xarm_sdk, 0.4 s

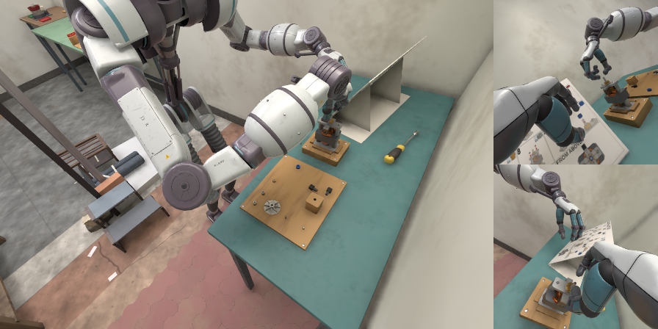R 573 188 983, 0 7 -100, 4 100 7, 13, tips 24 34 134, 26 81 135, 9 54 93. L 498 394 958, 53 -31 -79, -67 41 -61, 40, tips 21 -28 153, 30 -89 155, 6 -89 154. Base. Camera 802 -479 1524, -48 45 -76, 78 62 -12
right.set_servo_cartesian([572.8, 188.0, 982.9, 176.1, -0.4, 177.6])
right.set_gripper_position(93)
right.move_thumb(24.3, 34.4, 133.5)
right.move_index(25.7, 81.3, 135.5)
right.move_middle(8.6, 54.3, 92.8)
left.set_servo_cartesian([498.2, 393.8, 958.3, -142.1, 0.5, -121.1])
left.set_gripper_position(289)
left.move_thumb(21.5, -27.8, 153.2)
left.move_index(29.6, -88.5, 154.7)
left.move_middle(6.0, -88.8, 154.3)
base.move(0.0, 0.0, 0.0)

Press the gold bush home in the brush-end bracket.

right.set_servo_cartesian([572.9, 187.0, 975.7, 176.1, -0.5, 177.6])
right.set_gripper_position(34)
right.move_thumb(24.3, 38.4, 133.5)
right.move_index(27.0, 74.0, 135.4)
right.move_middle(8.6, 54.2, 93.0)
left.set_servo_cartesian([498.2, 393.6, 958.2, -142.1, 0.5, -121.1])
left.set_gripper_position(292)
left.move_thumb(21.6, -27.4, 153.3)
left.move_index(29.6, -88.4, 154.3)
left.move_middle(5.5, -88.7, 154.4)
